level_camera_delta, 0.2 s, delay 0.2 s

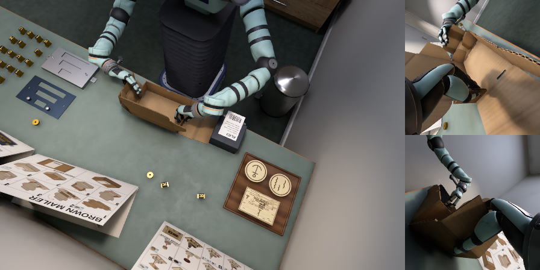R -207 941 532, 46 66 -60, 57 -73 -36, 81, tips 13 -11 103, 17 90 104, 3 89 105. L -3 979 428, -12 98 -18, 94 6 -33, 0, tips 11 -31 104, 17 -39 104, 1 -43 105. Base. Camera 1022, 8 93 35, 100 -8 0

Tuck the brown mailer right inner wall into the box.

R500500500t500499500i500500500m500500500 L499494498500500500500t507470484i498524485m503507496 B500500500
